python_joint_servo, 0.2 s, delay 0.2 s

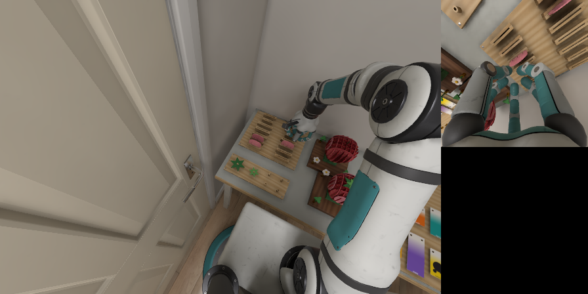R joints -16 32 104 0 44 20, 570 144 129, 0 -1 -100, 100 -6 0, 25, tips 0 -20 146, 19 -6 147, 12 17 146, -12 17 147, -19 -6 147. Torso joints 710. Base. Camera 1 220 831, 44 24 -87, 48 -88 0
arm.servo_j([-0.276, 0.563, 1.814, -0.006, 0.768, 0.341])
arm.gripper.move(0.025)
arm.move_thumb(0.000, -0.020, 0.146)
arm.move_index(0.019, -0.006, 0.147)
arm.move_middle(0.012, 0.017, 0.146)
arm.move_ring(-0.012, 0.017, 0.147)
arm.move_little(-0.019, -0.006, 0.147)
torso.move(0.710)
base.move(0.000, 0.000, 0.000)

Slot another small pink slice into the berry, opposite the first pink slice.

arm.servo_j([-0.294, 0.604, 1.819, -0.001, 0.716, 0.301])
arm.gripper.move(0.026)
arm.move_middle(0.013, 0.017, 0.147)
arm.move_ring(-0.013, 0.018, 0.147)
arm.move_little(-0.020, -0.006, 0.147)
